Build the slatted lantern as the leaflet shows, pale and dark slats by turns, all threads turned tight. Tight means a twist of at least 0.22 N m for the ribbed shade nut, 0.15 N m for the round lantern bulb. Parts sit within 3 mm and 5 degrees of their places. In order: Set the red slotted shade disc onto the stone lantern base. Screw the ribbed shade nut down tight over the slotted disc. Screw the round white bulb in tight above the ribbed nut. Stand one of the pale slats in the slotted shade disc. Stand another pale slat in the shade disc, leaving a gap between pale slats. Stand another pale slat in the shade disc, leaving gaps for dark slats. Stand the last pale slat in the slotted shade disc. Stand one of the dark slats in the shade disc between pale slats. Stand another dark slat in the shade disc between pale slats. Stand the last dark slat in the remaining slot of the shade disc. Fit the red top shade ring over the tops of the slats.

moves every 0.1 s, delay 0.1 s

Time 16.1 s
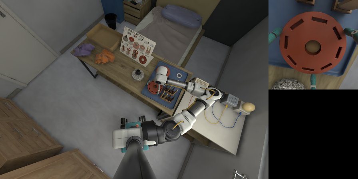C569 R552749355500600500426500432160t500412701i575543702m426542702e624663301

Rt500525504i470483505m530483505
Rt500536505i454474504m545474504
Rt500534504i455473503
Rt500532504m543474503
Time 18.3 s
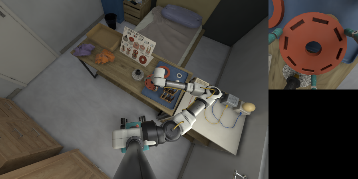C569 R541736366499596528433520428157t500415701i573544701m428543701e622661303

R457480536510490500500
R452478540504489500500e468493537
R451478541500489499500
R454478538493489498500
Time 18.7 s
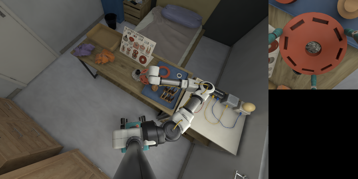C569 R528730378496593535441526424157t500415701i573544701m428543701e615661311

R459480535487490497500
R463483532482491496500
R466487530480492496500
R467494527480493496500
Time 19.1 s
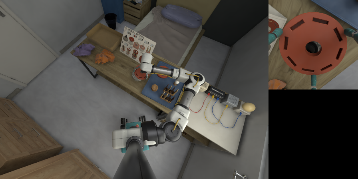C569 R514725390497598517452514413157t500415701i573544701m428543701e594655328

R470502524483495496500
R477509516488496497500
R487512508
R495510501
